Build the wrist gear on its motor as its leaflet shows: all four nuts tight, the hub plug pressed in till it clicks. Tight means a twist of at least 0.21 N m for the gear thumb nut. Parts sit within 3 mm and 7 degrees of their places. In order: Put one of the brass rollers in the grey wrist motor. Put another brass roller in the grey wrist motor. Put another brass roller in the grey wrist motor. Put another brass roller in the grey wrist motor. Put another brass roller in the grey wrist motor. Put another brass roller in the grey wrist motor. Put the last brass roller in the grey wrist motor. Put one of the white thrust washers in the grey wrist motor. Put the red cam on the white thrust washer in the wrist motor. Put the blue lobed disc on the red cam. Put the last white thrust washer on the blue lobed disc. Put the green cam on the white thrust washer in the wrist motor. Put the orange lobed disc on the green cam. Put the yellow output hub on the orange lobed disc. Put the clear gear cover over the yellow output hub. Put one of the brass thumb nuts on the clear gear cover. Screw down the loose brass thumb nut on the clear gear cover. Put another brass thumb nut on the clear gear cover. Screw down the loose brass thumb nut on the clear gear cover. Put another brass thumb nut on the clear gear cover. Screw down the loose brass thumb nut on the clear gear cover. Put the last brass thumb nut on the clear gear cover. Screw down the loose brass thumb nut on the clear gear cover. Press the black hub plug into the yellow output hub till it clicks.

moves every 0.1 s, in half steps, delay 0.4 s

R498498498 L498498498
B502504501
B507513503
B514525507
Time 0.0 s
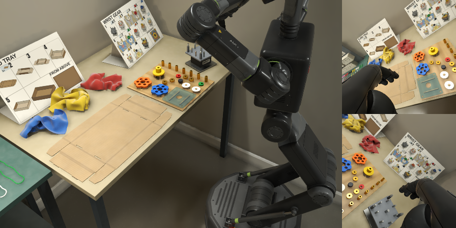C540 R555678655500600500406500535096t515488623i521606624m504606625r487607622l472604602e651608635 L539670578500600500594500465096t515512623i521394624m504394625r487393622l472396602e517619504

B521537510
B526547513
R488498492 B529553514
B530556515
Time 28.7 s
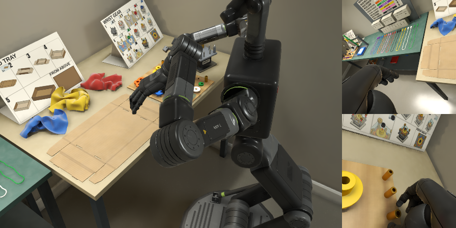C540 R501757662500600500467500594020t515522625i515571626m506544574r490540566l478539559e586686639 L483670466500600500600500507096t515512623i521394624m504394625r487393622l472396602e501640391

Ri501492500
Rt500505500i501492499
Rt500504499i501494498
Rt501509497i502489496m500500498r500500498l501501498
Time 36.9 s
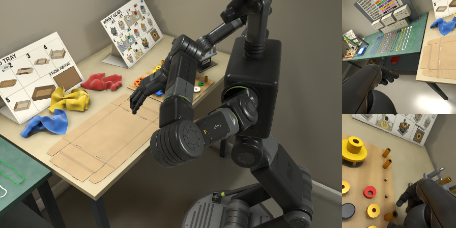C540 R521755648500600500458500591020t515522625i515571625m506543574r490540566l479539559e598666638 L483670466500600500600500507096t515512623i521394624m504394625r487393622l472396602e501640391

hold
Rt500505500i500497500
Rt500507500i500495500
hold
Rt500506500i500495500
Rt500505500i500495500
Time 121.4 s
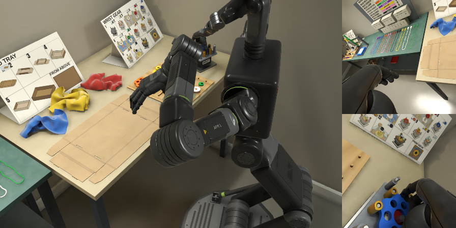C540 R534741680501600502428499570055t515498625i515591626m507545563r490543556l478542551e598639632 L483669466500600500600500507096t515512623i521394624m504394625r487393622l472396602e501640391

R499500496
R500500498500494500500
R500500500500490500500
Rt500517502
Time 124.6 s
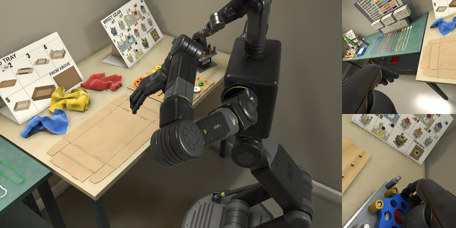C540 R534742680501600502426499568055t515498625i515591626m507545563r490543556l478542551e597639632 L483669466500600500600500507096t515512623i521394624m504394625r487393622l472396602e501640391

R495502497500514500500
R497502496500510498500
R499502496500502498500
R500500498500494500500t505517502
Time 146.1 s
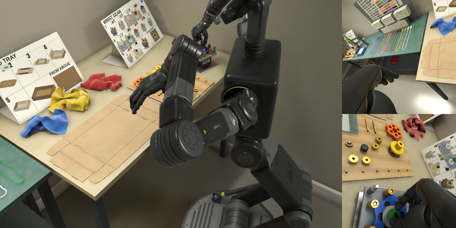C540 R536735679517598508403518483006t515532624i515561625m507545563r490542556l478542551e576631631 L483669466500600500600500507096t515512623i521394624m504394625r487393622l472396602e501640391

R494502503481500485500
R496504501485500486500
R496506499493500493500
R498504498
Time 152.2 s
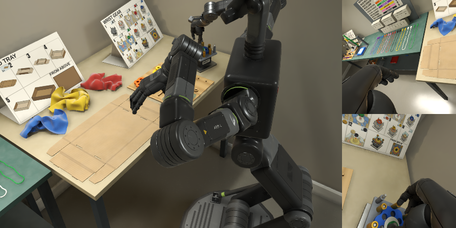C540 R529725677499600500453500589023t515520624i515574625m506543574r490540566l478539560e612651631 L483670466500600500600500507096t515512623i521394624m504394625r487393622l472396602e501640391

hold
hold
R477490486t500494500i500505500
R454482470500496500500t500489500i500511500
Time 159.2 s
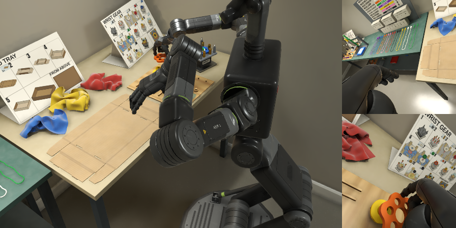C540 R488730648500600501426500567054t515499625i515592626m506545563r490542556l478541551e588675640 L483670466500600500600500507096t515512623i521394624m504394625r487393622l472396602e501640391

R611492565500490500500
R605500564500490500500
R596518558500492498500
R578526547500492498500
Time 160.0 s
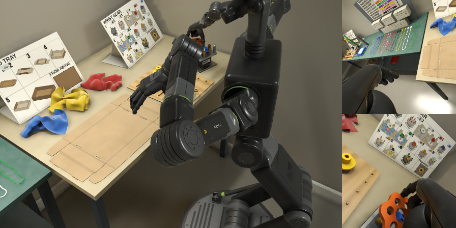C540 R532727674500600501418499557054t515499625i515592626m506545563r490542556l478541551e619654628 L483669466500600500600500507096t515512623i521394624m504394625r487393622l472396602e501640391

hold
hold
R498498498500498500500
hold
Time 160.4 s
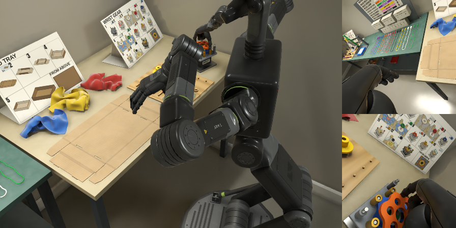C540 R537734677500600501417500555054t515499625i515592626m506545563r490542556l478541551e619654628 L483669466500600500600500507096t515512623i521394624m504394625r487393622l472396602e501640391

R491498497504498497500
R487498494509500494500
R487498494
R493498497
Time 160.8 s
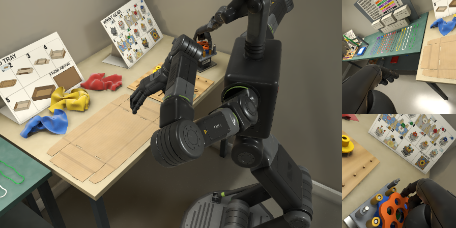C540 R537734677500600501416500555054t515499625i515592626m506545563r490542556l478541551e619655628 L483669466500600500600500507096t515512623i521394624m504394625r487393622l472396602e501640391

R498504498502500500500
R500508498
R498510498
R498510498
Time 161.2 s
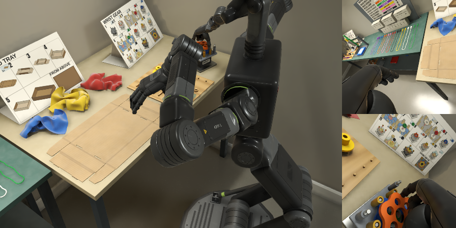C540 R536734677503600505416500555054t515499625i515592626m506545563r490542556l478541551e618654628 L483669466500600500600500507096t515512623i521394624m504394625r487393622l472396602e501640391

R496510499
R498512498
R498498498
hold
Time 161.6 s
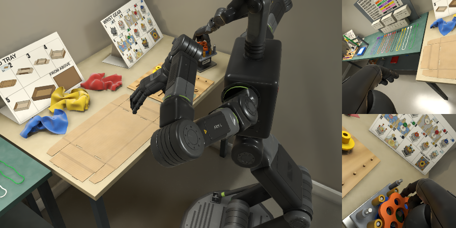C540 R536736677502600505416499554054t515499625i515592626m506545563r490542556l478541551e617654629 L483669466500600500600500507096t515512623i521394624m504394625r487393622l472396602e501640391

hold
R498496498
hold
hold
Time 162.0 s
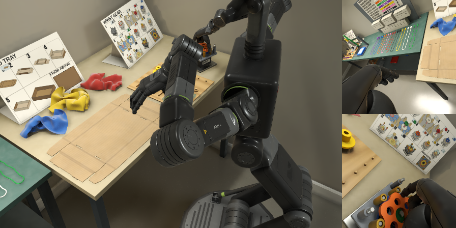C540 R536737677503600505416499555054t515499625i515592626m506545563r490542556l478541551e617655629 L483669466500600500600500507096t515512623i521394624m504394625r487393622l472396602e501640391

hold
R496498501496500503500
R496498501492502503500t502521501r500501500
R498500500
R498504498
R498506498
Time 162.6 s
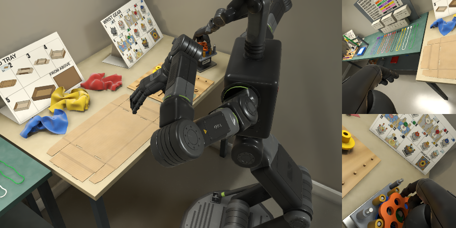C540 R536736677502600505416499554054t515499625i515592626m506545563r490542556l478541551e617654629 L483669466500600500600500507096t515512623i521394624m504394625r487393622l472396602e501640391

R498506498
R498508498500500500500
R498510498
R498508498
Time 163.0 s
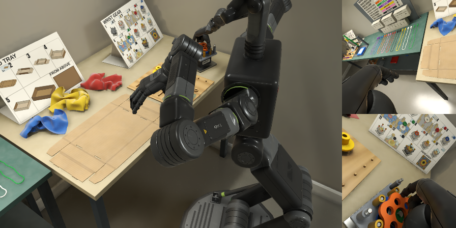C540 R536737677501600502417500555054t516499625i515592626m506545563r490543556l478541551e617655629 L483669466500600500600500507096t515512623i521394624m504394625r487393622l472396602e501640391

hold
hold
hold
hold
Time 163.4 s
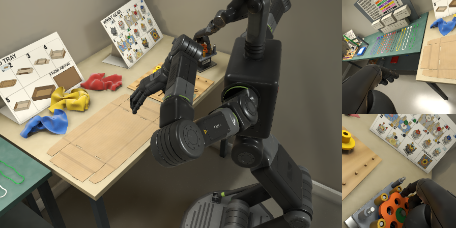C540 R536739677501600502417500555054t516499625i515592626m506545563r490543556l478541551e616655630 L483669466500600500600500507096t515512623i521394624m504394625r487393622l472396602e501640391

hold
R496498499
hold
R495496497
R495496497
hold
R496498499t500520501i501482501
Rt500509501i500491501
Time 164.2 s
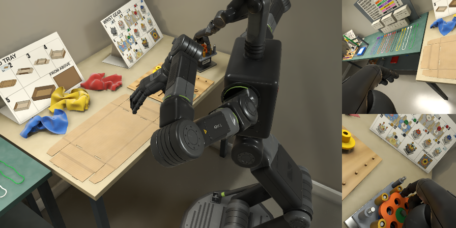C540 R536739677501600502417500555054t516499625i515592626m506545563r490543556l478541551e616655630 L483669466500600500600500507096t515512623i521394624m504394625r487393622l472396602e501640391

R496496499t501500500i500501500
Rt501499500
R498494498t501499500i500502500
R498484498t501499500i500502500
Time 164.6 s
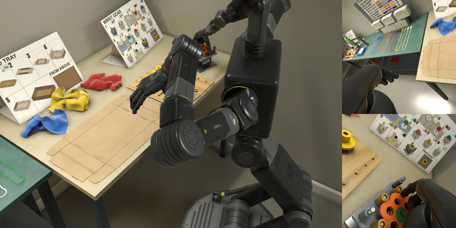C540 R535739677501600502417500555055t515499625i515593626m506545563r490543556l478541551e616655630 L483669466500600500600500507096t515512623i521394624m504394625r487393622l472396602e501640391

R498470498t500497500i500503500
R491452496t500497500
R478440490i500503500m500499503r500499502l500499502
R449440477i500503500m500499507r500497504l501497503
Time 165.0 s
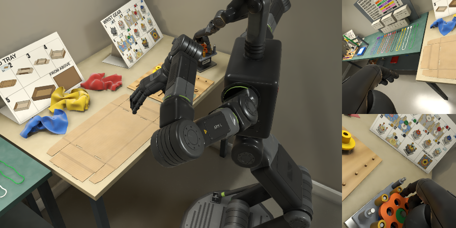C540 R535739677501600502417500555058t515496625i515595626m506545563r490543556l478541551e616655629 L483669466500600500600500507096t515512623i521394624m504394625r487393622l472396602e501640391

R418456464498500500500m500498507r500498507l500498505
R398480453m500500506
R389496449m500500505r500500504l500500502
R387508449r500500502l501500502
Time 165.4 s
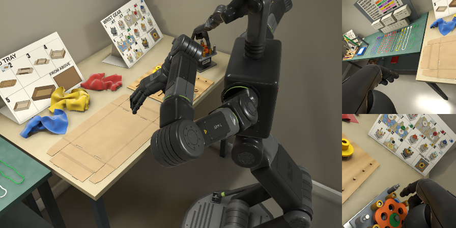C540 R534730676501600502417499555063t515493624i515598626m506544563r490543557l478541552e618654628 L483669466500600500600500507096t515512623i521394624m504394625r487393622l472396602e501640391

R389516449r500500502
R391526451r500500502
R394532452498498500500m500500501l500500502
R398538453
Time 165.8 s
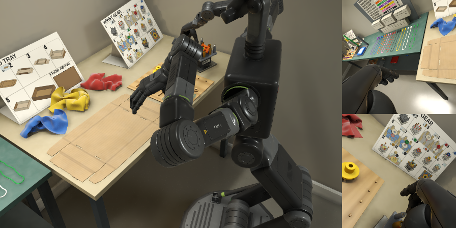C540 R512725666501600501417500555063t515493624i515600625m506543573r490541564l478539557e605662636 L483670466500600500600500507096t515512623i521394624m504394625r487393622l472396602e501640391

R405544456
R425550465
R444554473e445534498
R471540485
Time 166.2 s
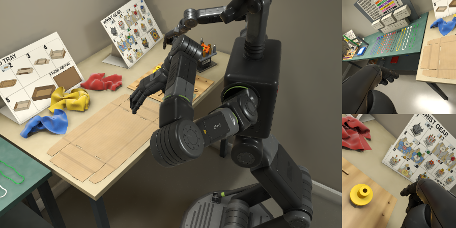C540 R491731657501600500416501555063t515493624i515600625m506543574r490541566l479539559e587676640 L483669466500600500600500507096t515512623i521394624m504394625r487393622l472396602e501639391

R488518492
R500502498500500502500
hold
hold
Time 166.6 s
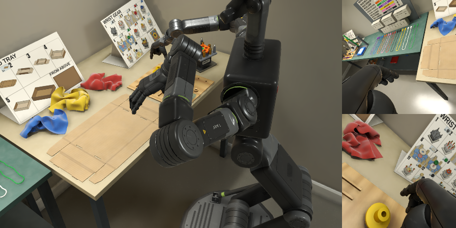C540 R477742650501600500416501554063t515493624i515600625m506543574r490541566l479539559e575683640 L482670466500600500600500507096t515512623i521394624m504394625r487393622l472396602e501640391

hold
hold
hold
hold
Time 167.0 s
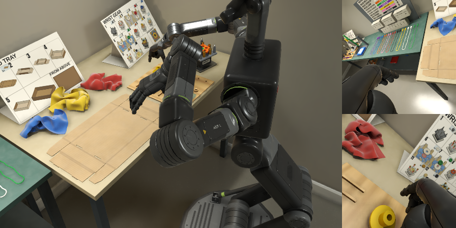C540 R476743650500600500416500554063t515493624i515600625m506543574r490541566l479539559e575684640 L483670466500600500600500507096t515512623i521394624m504394625r487393622l472396602e501640391

R502520500t500503500i501499500
R504540499t500509500i501493500
R504548497t500511500i500490500
R502538498t500510500i500490500
R500522500t500510500i500490500
R500506500t500511500i500489500
R500498498t500499500i500501500
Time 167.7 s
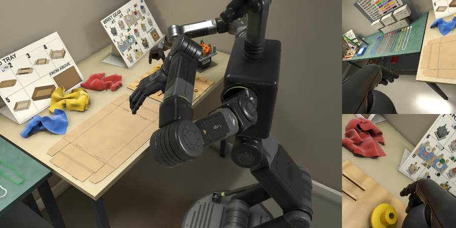C540 R476747650500600500416500554058t515497625i515597626m506543574r490541566l479539559e575685640 L482670466500600500600500507096t515512623i521394624m504394625r487393622l472396602e501640391

Rt500505500i500496500m500500499r500500499l500500499
Rt500499500i500498500m500501500r500499500l501500500
Rt500502499i500497499
Rt500503500i500497500r500500501l500500501
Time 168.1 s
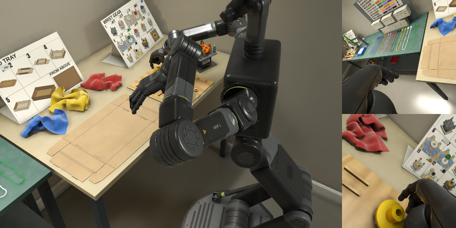C540 R477752650500600500416500554036t515512625i515582626m506543574r490541566l479539559e574686640 L482670466500600500600500507096t515512623i521394624m504394625r487393622l472396602e501640391

Ri500495500
Rt500504500m500499500
Rt500504500i500495500
Rt500504500i500494500
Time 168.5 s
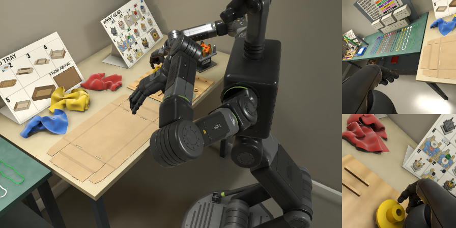C540 R477752650500600500416500554035t516512624i515581625m506544574r490540566l479539559e574686640 L482670466500600500600500507096t515512623i521394624m504394625r487393622l472396602e501640391

R500498500500502500500t500504500i500494500
Rt500504500i500494500
Rt500505500i500494500
Rt499505500i499494500
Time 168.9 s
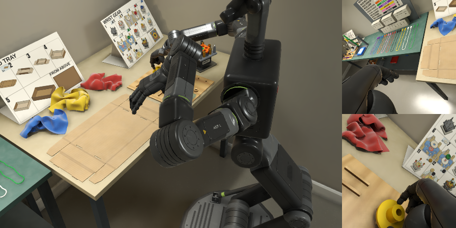C540 R477752650500600500416500554027t516517625i515574626m506543574r490540566l478539560e574686640 L482670466500600500600500507096t515512623i521394624m504394625r487393622l472396602e501640391

Rt500505500i500494500
Rt500505500i500498500
Rt500505500
Rt500505499i501492498r500500499l501500499
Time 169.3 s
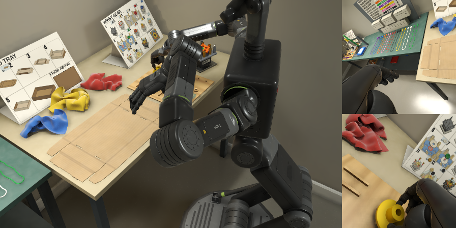C540 R477752650500600500417500555018t515522625i515568626m506543574r490540566l478539560e574686640 L482670466500600500600500507096t515512623i521394624m504394625r487393622l472396602e501640391

Rt501512496i502484495m500500497r500500497l501500498
Rt501519494i503477492l501500497
Rt501520494m500500497r500500497
Rm500500497r500500497l501500497
Rt502520494m500500497r500500497
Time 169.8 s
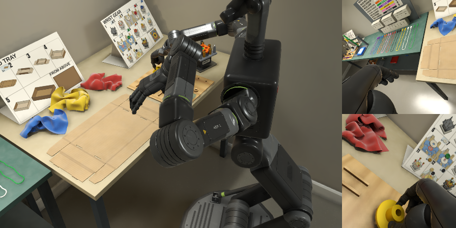C540 R477752650500600500417500555015t515525625i515566626m506543574r490540566l479539560e574686640 L483670466500600500600500507096t515512623i521394624m504394625r487393622l472396602e501640391

Rm500500497r500500497l500500498
Rm500500497r500500497l500500498
R500496498
R500480498m500500497r500501497l500501498
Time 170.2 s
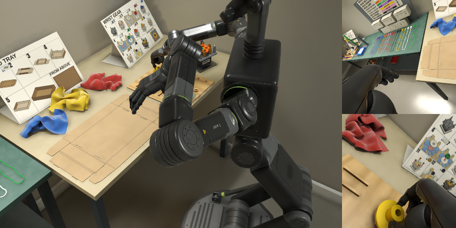C540 R477752650500600500417500555013t515526624i515564625m506543570r490540562l479539556e574686640 L482670466500600500600500507096t515512623i521394624m504394625r487393622l472396602e501640391

R502460500
R511434504500504500500m500500497l500501498
R522420510500510500500
R542412519500516500500m500501498r499501499l500501499
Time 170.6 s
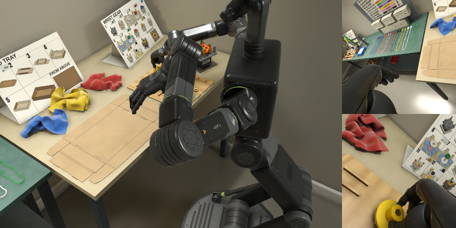C540 R477752650500600500417500555012t515526624i515564625m506543567r491540559l479539554e574686640 L482670466500600500600500507096t515512623i521394624m504394625r487393622l472396602e501640391

R560414530500520500500
R578424539500524500500
R589436545500528500500t501519495m500501500r500502499l500501499
R596448548500530500500
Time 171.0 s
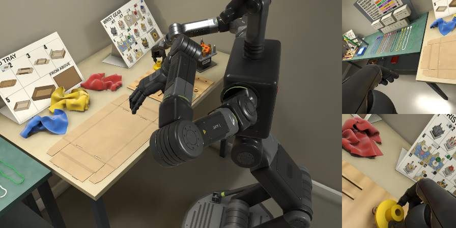C540 R479741651500600500418500558012t515526624i515564625m506543564r491541557l479540552e578682640 L482670466500600500600500507096t515512623i521394624m504394625r487393622l472396602e501640391

R600460549500528498500
R601470551500528498500
R603478553500530498500
R603490551500530500500
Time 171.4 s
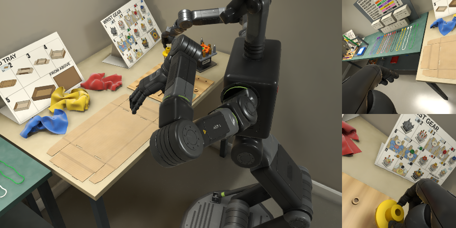C540 R494726659499600500429499570013t515526624i515564625m506544563r490542556l478541551e591673640 L482670466500600500600500507096t515512623i521394624m504394625r487393622l472396602e501640391

R600498549500530500500e557464469
R587510543500528500500
R570518536500526498500
R547528524500518498500
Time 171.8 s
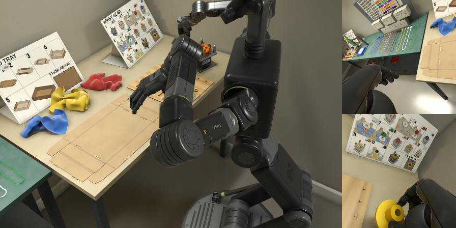C540 R515720669500600500445500584013t515526624i515564625m506545563r490543556l478542550e606662635 L483670466500600500600500507096t515512623i521394624m504394625r487393622l472396602e501640391

R525530514500512500500
R507522505
hold
hold
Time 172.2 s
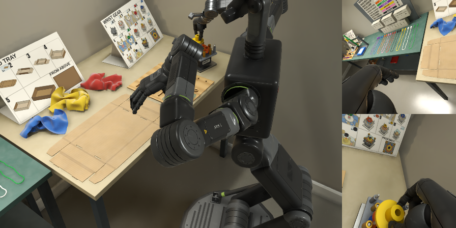C540 R534722679500600500465500594013t515526624i515564625m506545563r490543556l478542550e616655630 L483669466500600500600500507096t515512623i521394624m504394625r487393622l472396602e501639391

hold
R498498498
hold
R498500500498500502500
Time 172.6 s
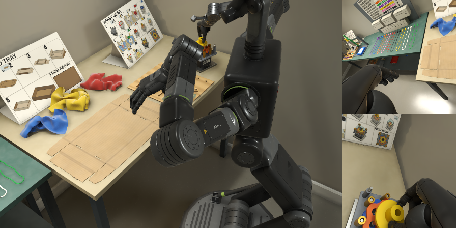C540 R537726681499600500468500595013t515526624i515564625m506545563r490543556l478542550e616655630 L483669466500600500600500507096t515512623i521394624m504394625r487393622l472396602e501640391

R498502502499498504500
R500504502499498504500
R500508500
R498508498
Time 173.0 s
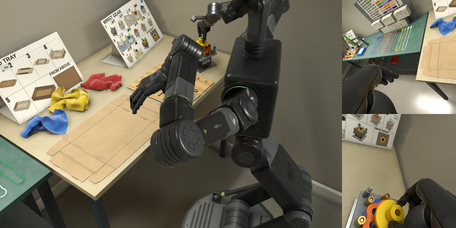C540 R537726681499600500468500595013t515526624i515564625m506545563r490543556l478542550e616655630 L483669466500600500600500507096t515512623i521394624m504394625r487393622l472396602e501639391

R496510499
R498510498
R498510498
R498510498
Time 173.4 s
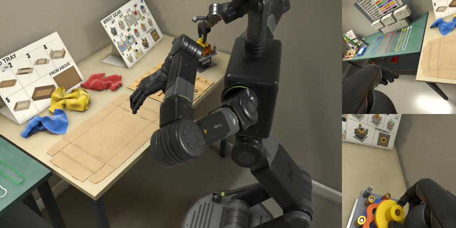C540 R537728681497600499467500594013t515526624i515564625m506545563r490543556l478542550e616655629 L483669466500600500600500507096t515512623i521394624m504394625r487393622l472396602e501639391

R498510498
R498510498
R498510498
R498506498
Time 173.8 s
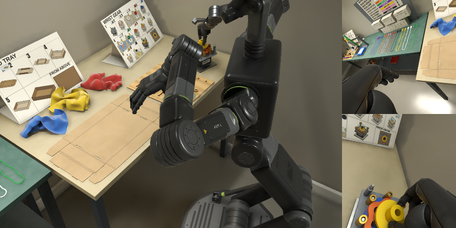C540 R537730681497600499467500594013t515526624i515564625m506545563r490543556l478542550e616655630 L483669466500600500600500507096t515512623i521394624m504394625r487393622l472396602e501639391

hold
hold
hold
hold
